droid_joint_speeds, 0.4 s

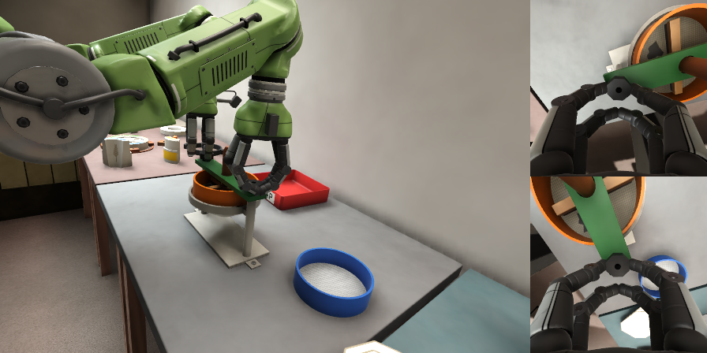R joints -12 -30 79 68 112 158 142, 429 -123 165, 0 0 -100, 95 -31 0, 24, tips 19 -21 146, 18 19 146, -18 5 141, -18 -5 141. L joints -17 -37 87 64 118 150 -152, 410 95 165, 0 0 -100, -29 -96 0, 24, tips 18 20 146, 18 -20 146, -18 -5 140, -18 5 140. Torso joints 806. Base. Camera 161 -502 355, 56 75 -34, 82 -56 11

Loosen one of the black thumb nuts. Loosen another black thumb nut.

[0.01, -0.01, 0.25, -0.40, 0.32, -0.38, -1.30, 0.93, 0.000, 0.000, 0.000, 0.000, 0.000, 0.000, 0.000, 0.000, 0.000, 0.000, 0.000, 0.000, -0.08, 0.23, -0.39, 0.29, -0.27, 0.31, 1.45, 0.93, 0.000, 0.000, 0.000, 0.000, 0.000, 0.000, 0.000, 0.000, 0.000, 0.000, 0.000, 0.000, 0.007, 0.000, 0.000, 0.000]
